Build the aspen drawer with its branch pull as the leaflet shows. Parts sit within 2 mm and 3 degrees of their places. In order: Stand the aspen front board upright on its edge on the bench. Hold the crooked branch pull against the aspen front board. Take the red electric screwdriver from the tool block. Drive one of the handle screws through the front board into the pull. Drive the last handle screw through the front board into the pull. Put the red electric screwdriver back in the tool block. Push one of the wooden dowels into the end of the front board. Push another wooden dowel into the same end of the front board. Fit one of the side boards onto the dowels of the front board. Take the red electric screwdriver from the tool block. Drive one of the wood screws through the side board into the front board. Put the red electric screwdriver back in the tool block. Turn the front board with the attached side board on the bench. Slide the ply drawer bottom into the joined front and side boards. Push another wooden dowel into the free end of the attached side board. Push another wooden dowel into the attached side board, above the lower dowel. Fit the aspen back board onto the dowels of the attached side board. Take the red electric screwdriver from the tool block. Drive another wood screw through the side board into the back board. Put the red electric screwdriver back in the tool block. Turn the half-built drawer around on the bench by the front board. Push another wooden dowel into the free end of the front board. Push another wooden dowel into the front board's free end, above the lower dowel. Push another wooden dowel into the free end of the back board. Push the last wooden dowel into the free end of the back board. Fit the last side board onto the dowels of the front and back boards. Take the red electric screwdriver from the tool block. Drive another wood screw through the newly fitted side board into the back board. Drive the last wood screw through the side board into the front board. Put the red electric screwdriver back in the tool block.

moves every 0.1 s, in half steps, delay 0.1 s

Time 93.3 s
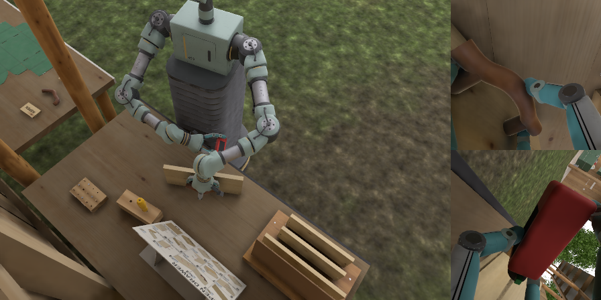C559 R490826450590543489542410491078t500491644i560539649m455540651e385785502 L473821394488599496487495401083t500504644i560465647m437459647e540752433

R499498494500504500500
hold
R499496494
R500496496
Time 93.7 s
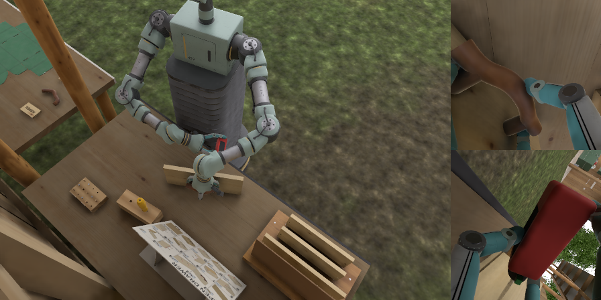C559 R491826450590543488542410491078t500491644i560539649m455540651e386786502 L473821394488599496487494401083t500504644i560465647m437459647e540752433

R502494495
hold
hold
R500492496
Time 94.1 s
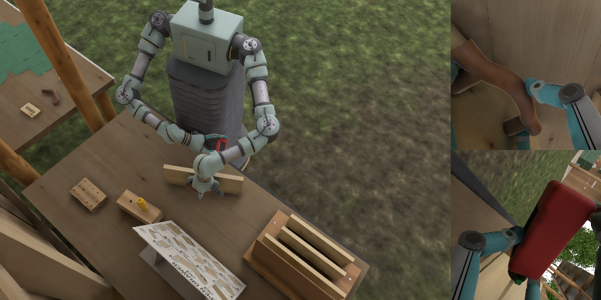C559 R491826450590543488542410491078t500491644i560539649m456540651e386786502 L473821394488599496487495401083t500504644i560466647m437458647e540752433

R500492496
R502492495
R500490496
R500490496
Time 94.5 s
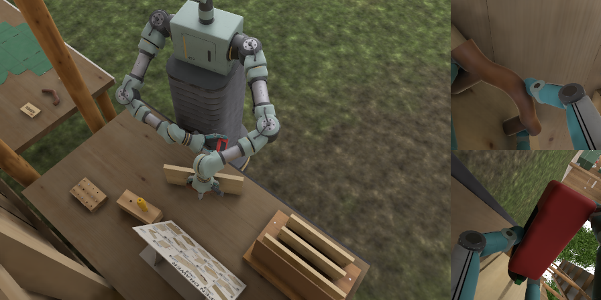C559 R492826450589543487542410491078t500491644i560539649m456540651e386785501 L473821394488599496487495401083t500504644i560466647m437458647e540752433

R499490494
R497490495
R497488495
hold
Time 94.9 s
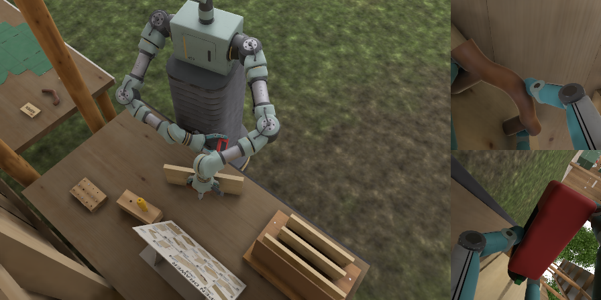C559 R492826450589543487542410490078t500491644i560539649m456540651e386785501 L473821394488599496487495401083t500504644i560466647m437458647e540752433

R497488495
R496488495
hold
R494488496
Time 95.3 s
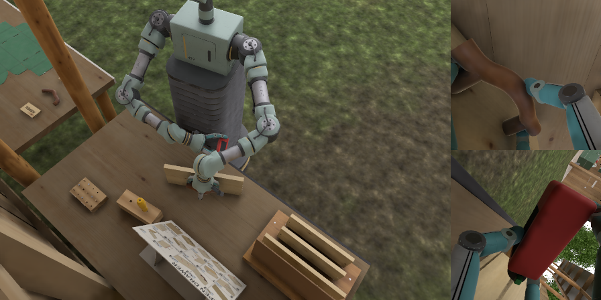C559 R492825450589543488542410490078t500491644i559540649m455540651e386785501 L473821394488599496486494401083t500504644i560466647m437458647e540752433

hold
R494490496
R493490494
R491490495
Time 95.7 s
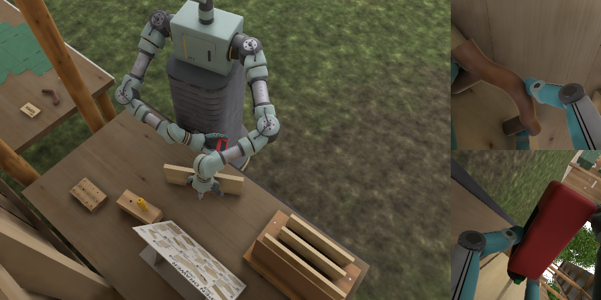C559 R492825450589543488542410490078t500491644i559540649m455539651e386784501 L473821394488599496486495401083t500504644i560466647m437458647e540752433

hold
R491492495
R491492495
R489494496
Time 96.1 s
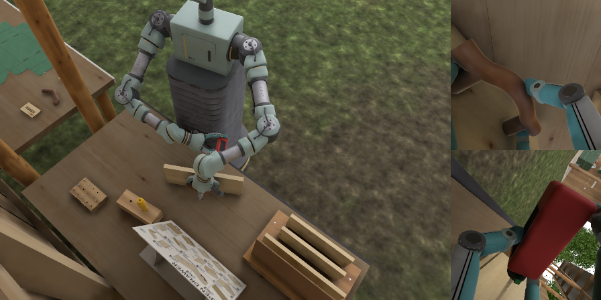C559 R492824450590543488542410490078t500491644i559540649m455539651e385784501 L473821394488599496487495401083t500504644i560466647m437458647e540752433

L500498509
R491496495
R491496495
hold
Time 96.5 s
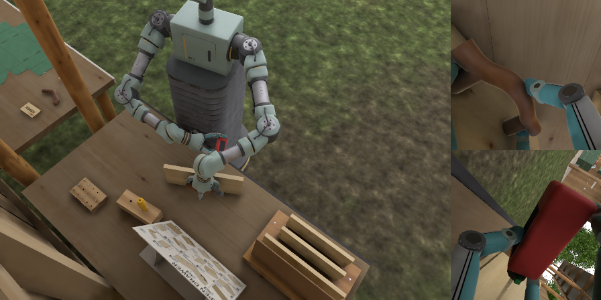C559 R491824450590543489542410490078t500491644i559540649m455539651e385784501 L473821394488599496487495401083t500504644i560466647m437458647e540752433

R490496493
R490498493
R492498493
R495500494 L501498511502496499500
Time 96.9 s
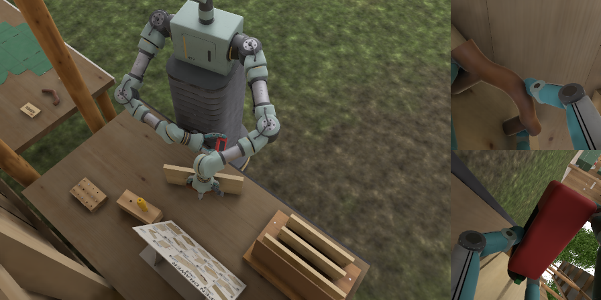C559 R491825450590543489542410490078t500491644i559540649m455540651e385784502 L473821394488599496487495401083t500504644i560466647m437458647e540752433

R497498493
R498498492
R500496491 L501498513502494499500
hold
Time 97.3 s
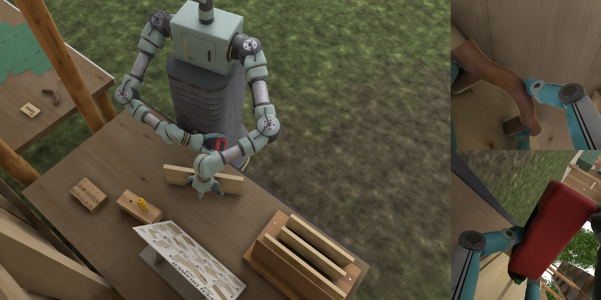C559 R491825450590543489542410491078t500491644i559539649m456540651e385785502 L473821394488599496487495401083t500504644i560466647m437458647e540752433

R498494490497506499500 L500498515502494499500
L500498515502494499500
R495492489 L500498515502492499500
R494492487
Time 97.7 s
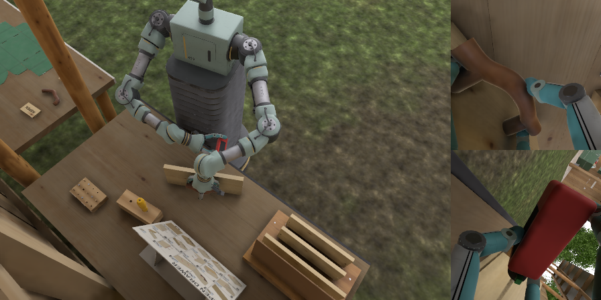C559 R491826450590543488542410491078t500491644i559539649m456540651e386785502 L473821394488599496488494401083t500505644i560468647m437458647e540752433

L500498515
hold
hold
hold
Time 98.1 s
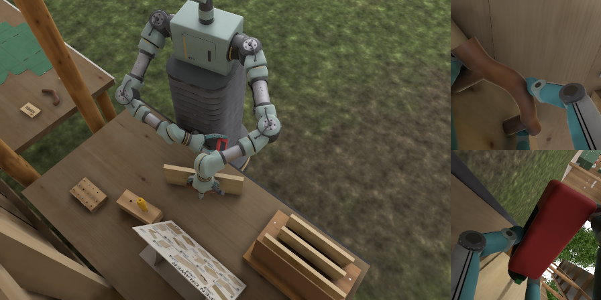C559 R491826450590543488542410491077t500491644i559539649m456540651e386785502 L473821394488599495489494401083t500505645i560470647m438458647e541752433

hold
hold
R493492490
R494492492
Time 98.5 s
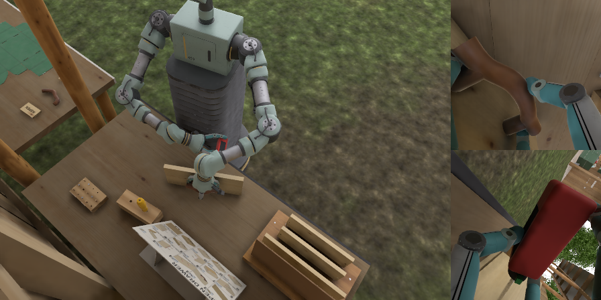C559 R491826450590543488542410491077t500491644i559539649m456540651e386785502 L473821394488599495489494401083t500505645i560470647m438458647e541752433

hold
hold
hold
hold
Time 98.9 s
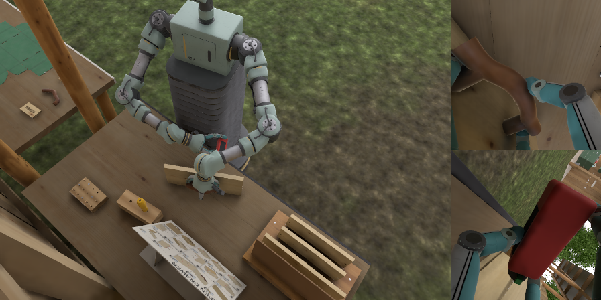C559 R492826450590543487542410491077t500491644i559539649m456540651e386785502 L473821394488599496489494401082t500505645i560470647m438458647e541752433

hold
R494492492
hold
hold
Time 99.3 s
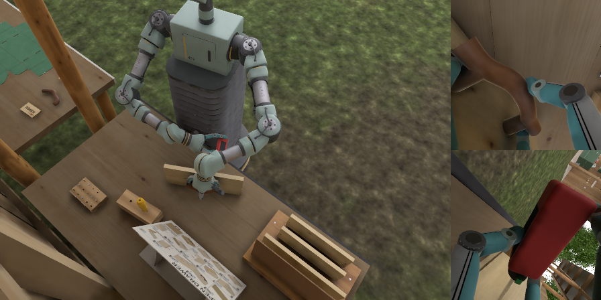C559 R492826450590543487542410491077t500491644i559539649m456540651e386785502 L473821394488599496489494401082t500505645i560470647m438458647e541752433

hold
hold
hold
hold
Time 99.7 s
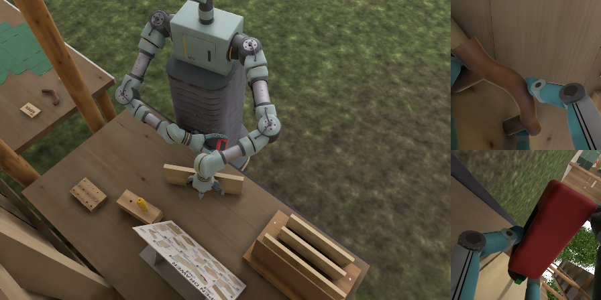C559 R492826450590543487542410491077t500491644i559539649m456540651e386785502 L473821394488599496490494401082t500505645i560470647m438458647e541752433

R494494492
hold
hold
hold
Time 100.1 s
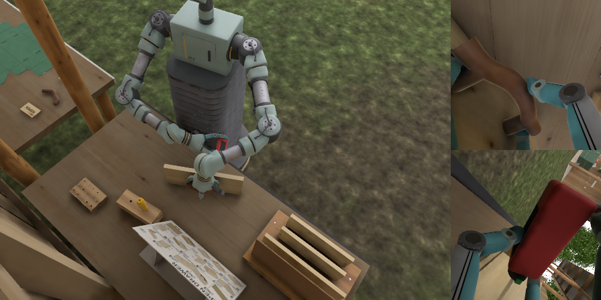C559 R492826450590543487542410491077t500491644i559539650m456540651e386785502 L473821394488599496490494401082t500505645i560470647m438458647e541752433

hold
hold
hold
hold
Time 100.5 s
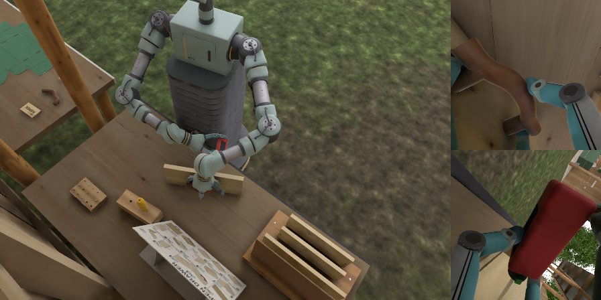C559 R492826450590543487542410491077t500491644i559539650m456540651e386785502 L473821394488599496490494401082t500505645i560470647m438458647e541752433

hold
R492492493
hold
hold
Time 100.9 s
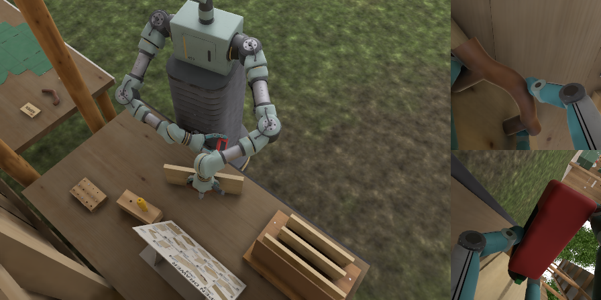C559 R492826450590543487542410491077t500491644i559539650m456540651e386785502 L473821394488599496490494401082t500505645i560470647m438458647e541752433

R494492492
hold
hold
hold
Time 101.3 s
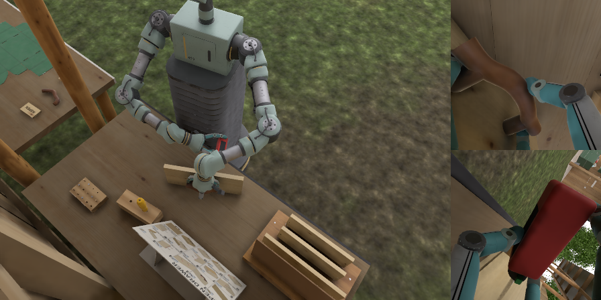C559 R491826450590543487542410491077t500491644i559539650m456540651e386785502 L473821394488599496490494401082t500505645i560470647m438458647e541752433

hold
R495492494 L498498510502498499500
R494490496500502500500 L499498507501502497500
R496490500500500500500 L497498504501504497500
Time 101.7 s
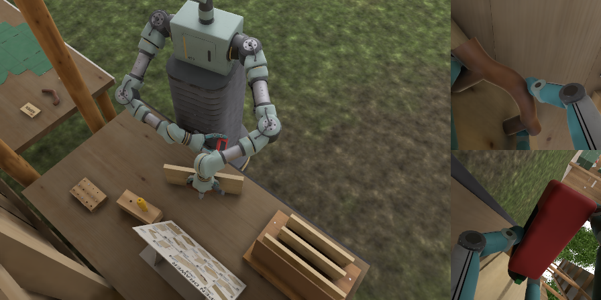C559 R492826450590543487542410491077t500491644i559539650m456540651e386785502 L473821394488599496490494401082t500505645i560470647m438458647e541752433

R496492502 L496498502501506497500
R497494504500500500500 L496498500501508497500
R498494505500500500500 L495496498500508500500
hold
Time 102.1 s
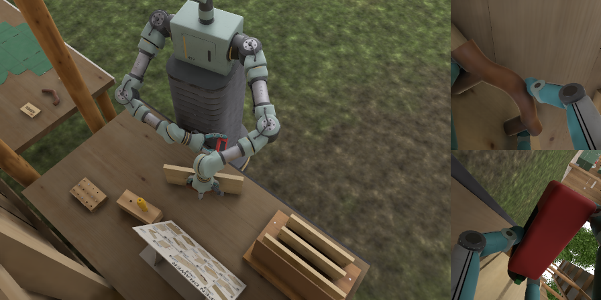C559 R491825451590543488542410490077t500491644i558540650m455540651e385785501 L473821394488599497486495401082t500504644i558466647m436459647e540752433

L497496499
hold
L498496501499500498500
L499496503
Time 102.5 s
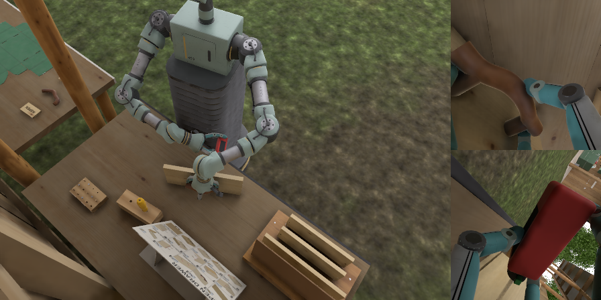C559 R491825451589543488542410490077t500491644i558540650m455540651e385785501 L473821393488599497484495401082t500504644i558464647m436460647e539752433

hold
hold
R500494504 L499496503500500500500
R502494504502500499500
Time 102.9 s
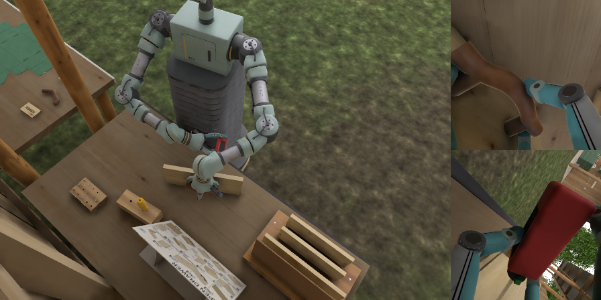C559 R491825451589543488542410490077t500491644i558540650m455540651e385785501 L473821393489599497484495401082t500504644i558464647m436460647e539752433

R503492505502502499500
hold
R503492505502502499500
R502492504502502499500 L500496504
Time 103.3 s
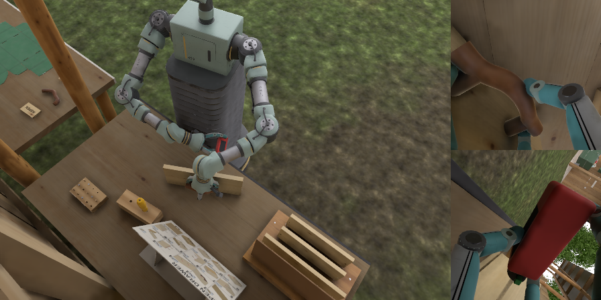C559 R492825451590543488542410489077t500491644i558540650m455540651e385784501 L473821393488599497484495401082t500504644i558464647m436460647e539752433

hold
hold
hold
hold
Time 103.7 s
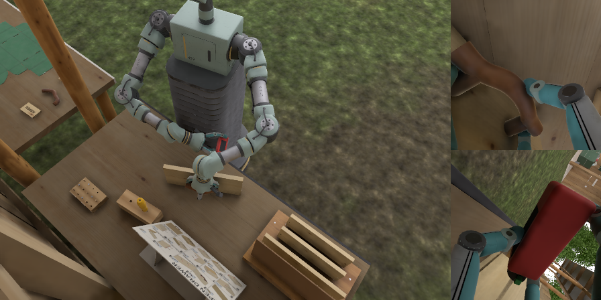C559 R492824451589543488542410488077t500491644i558540650m455540651e385784501 L473821393488599497484495401082t500504644i558464647m436460647e539752433

hold
R498496501
hold
R499498498
R499498498
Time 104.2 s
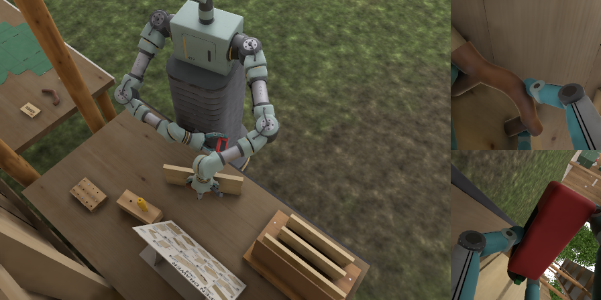C559 R492824451589543488542410488077t500491644i558540650m455540651e385784501 L473821393488599497484495401082t500504644i558464647m436460647e539752433

R498498496 L500496504500498500500
R496496497
R496496497 L501496506500496500500
R496496497500502500500 L502496508500496500500
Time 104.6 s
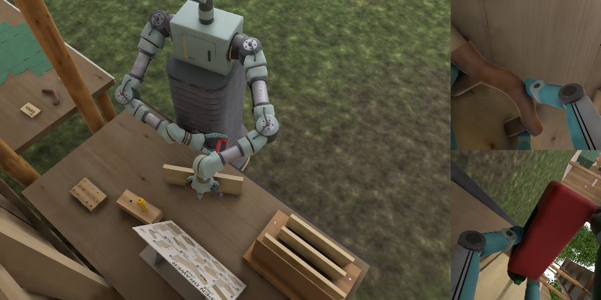C559 R492825450590543488541410488077t500491644i558540650m455540651e386784501 L473821393488599497484495401082t500504644i558464647m436460647e539752433

L502496508499494498500
R498498496 L502496510
R498500496
L501496511501496497500
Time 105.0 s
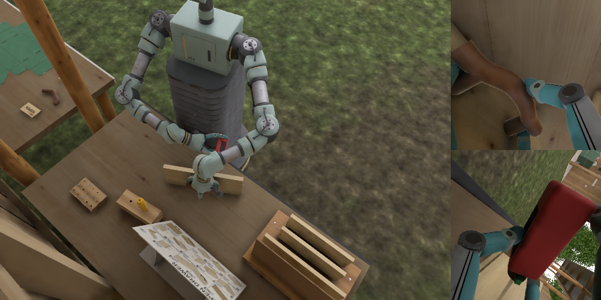C559 R492825450590543488541410488077t500491644i558540650m455540651e386784501 L473821393489599496486495401082t500504644i559466647m436459647e539752433

R500500496 L500496509500496496500
hold
R502498495 L498496510500496496500
R500496496
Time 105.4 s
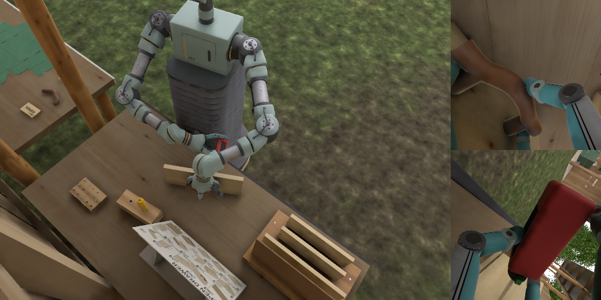C559 R492825450589543487542410488077t500491644i559539650m456540651e386785501 L473820393490599496486494401082t500504644i559466647m437459647e539752433

R500494496
R500492496
R500490496 L499498512501498497500
hold
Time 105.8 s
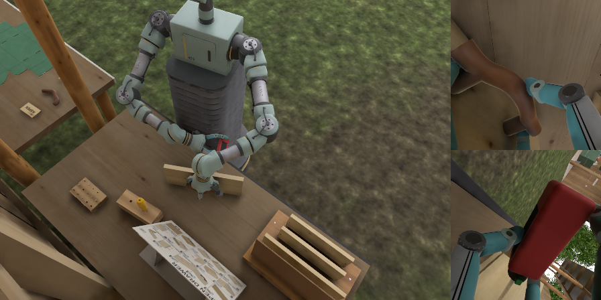C559 R493825450589543487541410488077t500491644i558539650m456540651e387785501 L473820393491599495486494401082t500504644i559467647m437458647e539751433

R498490496
R498490496 L499498512501496497500
R496488497
hold
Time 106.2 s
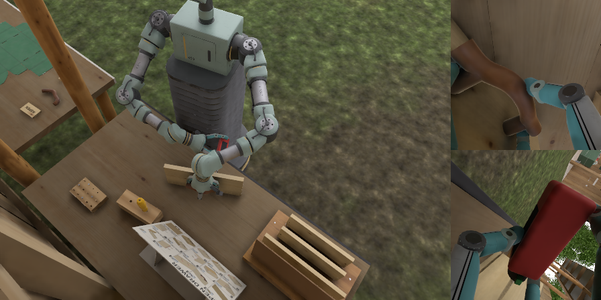C559 R493825450589543487541410487077t500491644i558539650m456540651e387784501 L473820393491600495486494401082t500504644i559467647m437458647e538751433

hold
R494490496
R494490496
R493490494
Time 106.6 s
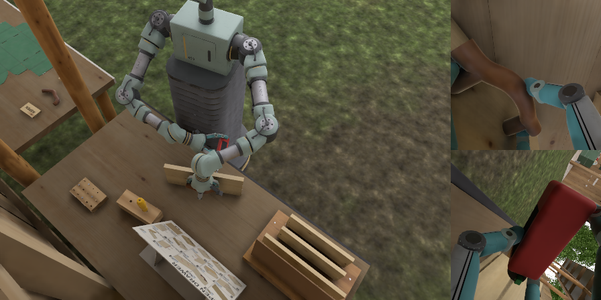C559 R493824450589543488541410487077t500491644i558540650m456540651e386784500 L473820394492600495486494401082t500504644i559467647m437458647e538751433

R491490495
hold
R491492495
R491492495 L500498509
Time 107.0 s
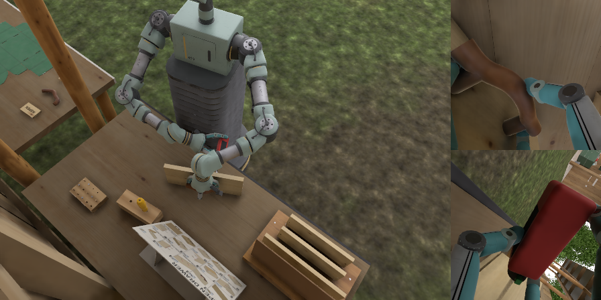C559 R492824450589543488542410487077t500491644i558540650m456540651e386784500 L473820394492600495486494401082t500504644i559467647m437458647e538751433

hold
R491494495
R491494495
R489496496
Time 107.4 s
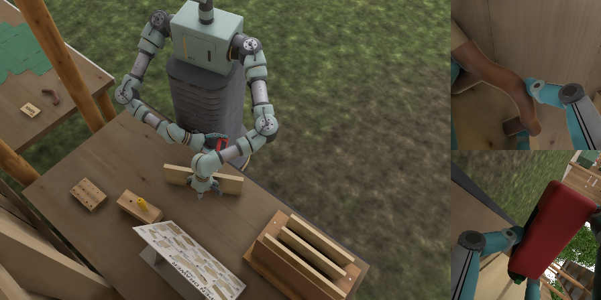C559 R492824450590543488542410487077t500491644i558540650m456540651e386784501 L473820394492600495486494401082t500504644i559467647m437458647e538751433

hold
R491496495
R491498495
hold
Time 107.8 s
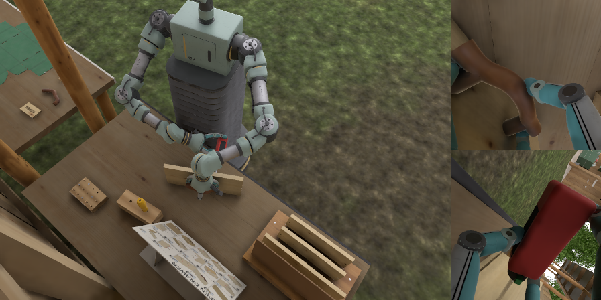C559 R491824450590543489542410488077t500491644i558539650m456540651e385784501 L473820394491600495487494401082t500504644i559467647m437458647e538751433

R491498495
R493500494
hold
R494500496
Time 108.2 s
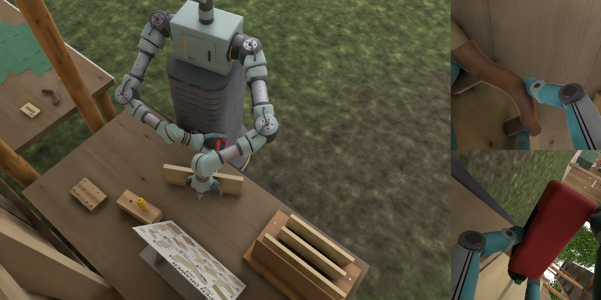C559 R491825450590543489542410488077t500491644i558539650m456540651e385784501 L473820394491600495487494401082t500504644i559467647m437458647e538751433

R496500495
hold
R496500495
R497500495
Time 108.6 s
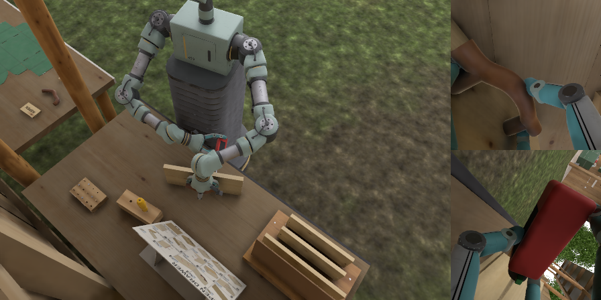C559 R491825450590543488542410488077t500491644i559539650m456541651e386785501 L473820394492600495487494401082t500504644i559467647m437458647e538751433

hold
R497498495
R499498494
R500498496
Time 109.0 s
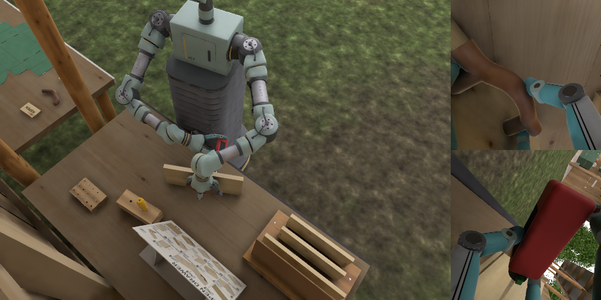C559 R491826450590543488542410489077t500491644i559539650m456541650e386785501 L473820393492600495487494401082t500504644i559467647m437458647e538751433

R500498496
R500496496
R500494496
R499492494 L499498512502496499500
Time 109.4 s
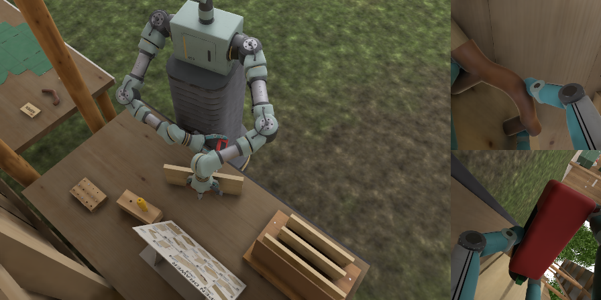C559 R492826450590543488542410489077t500491644i559538650m456541650e386785501 L473820393492600495487494401082t500504644i559467647m437458647e538751433

R497490495500504500500
R497490493 L500500513502494499500
R495490494
R492490493
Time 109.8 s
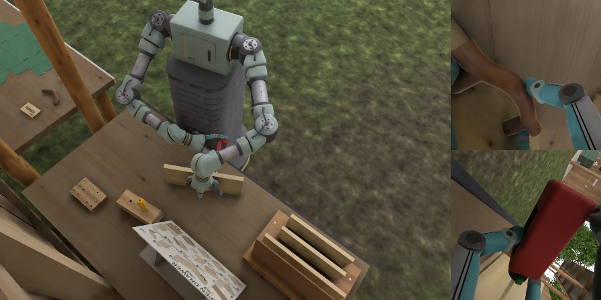C559 R492826450589543487542410488077t500491644i559538650m456541650e386785501 L473820393492600495487494401082t500504644i559467647m437458647e538751433

L502500514502494499500
R491492491 L500500515502492499500
R493492490
R494492487 L500500515500492500500
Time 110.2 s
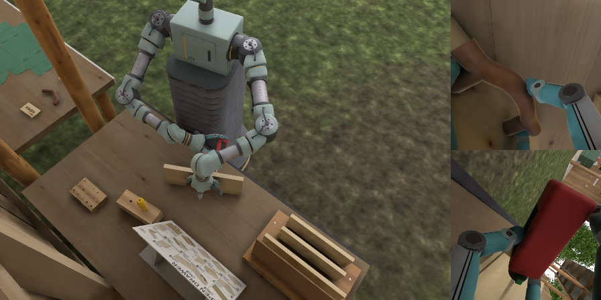C559 R492825450589543487542410488077t500491644i559538650m457541651e386785501 L473820394492600495488494401082t500504644i559469647m437458647e538751433

hold
L502500514
L502500514502494499500
hold
